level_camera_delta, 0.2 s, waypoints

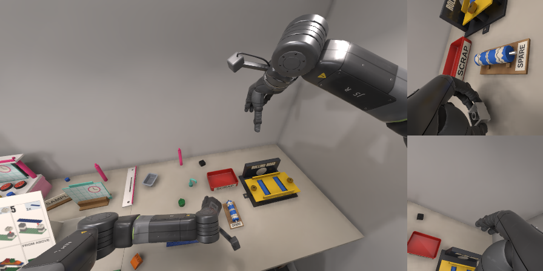R 150 225 392, 0 100 0, 4 0 100, 96, tips 15 -12 123, 21 106 124, 4 106 125, -13 107 122, -28 104 102. L 20 653 297, -28 94 17, -51 0 -86, 26, tips 15 -27 124, 24 -68 125, 6 -68 125, -10 -40 61, -21 -40 56. Base. Camera 1483, 0 60 80, 100 0 0

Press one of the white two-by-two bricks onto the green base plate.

R500500500500500500500 L498498500490500483486t501483495i499508498m500508497r500500497l500499498 B500500500
